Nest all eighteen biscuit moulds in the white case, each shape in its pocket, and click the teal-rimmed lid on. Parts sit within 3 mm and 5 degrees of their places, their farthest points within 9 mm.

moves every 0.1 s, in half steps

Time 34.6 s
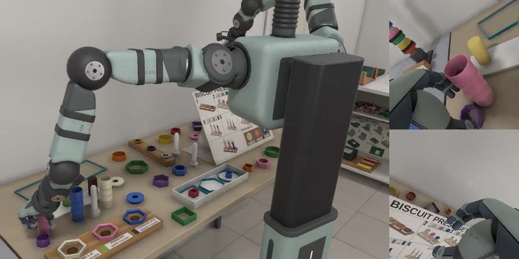C522 R532574605500600500469500595037t513515605i520564605m505564605r491534556e596490583 L407654455505598520597500474048t513491605i520430605m506431605r492466555e448544445

L502498501500498500500i500501500
L504502499500492500500
L505506497500484500500
L505510497500474500500
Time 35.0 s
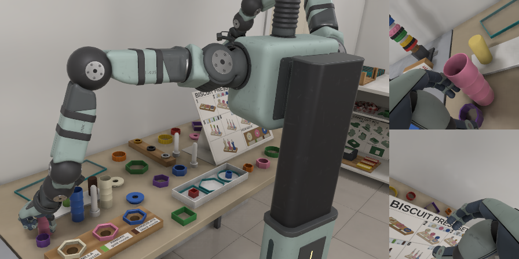C522 R533574605500600500469500595037t513515605i520564605m505564605r491534556e596490583 L407655455504598520598500480047t513491605i520431605m506431605r492466555e448544445

L505510497500470500500
L504510499500474500500
L504510499500480500500
L505518497500488500500
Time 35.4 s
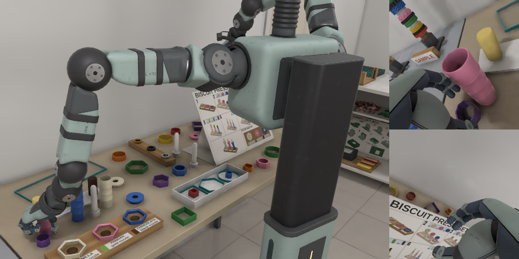C522 R533574605500600500469500595037t513515605i520564605m505564605r491534556e596490583 L407657455501598521600500498047t513491605i520431605m506431605r492466555e448545445

L502526499
L502524499
L502514499
L502506501
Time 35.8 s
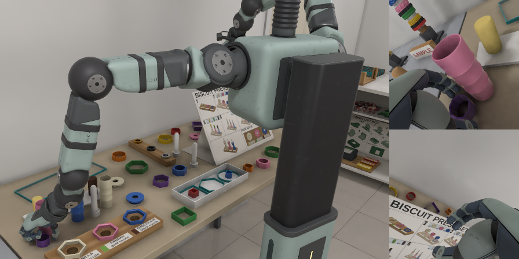C522 R532574605500600500469500595037t513515605i520564605m505564605r491534556e596490583 L408662454500598521600500501047t513491605i520431605m506431605r492466555e449550443

L502500501
hold
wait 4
L504498501
hold
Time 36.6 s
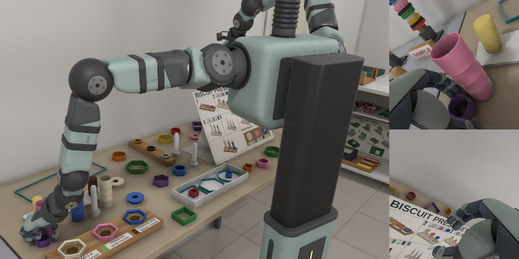C522 R533574605500600500469500595037t513515605i520564605m505564605r491534556e596490583 L408663455500598521600500500047t513491605i520431605m506431605r492466555e449550443

hold
hold
Lt500497500i500504500m499504500
Lt500496500i500505500m499505500
Lt500495500i500505500m500505500
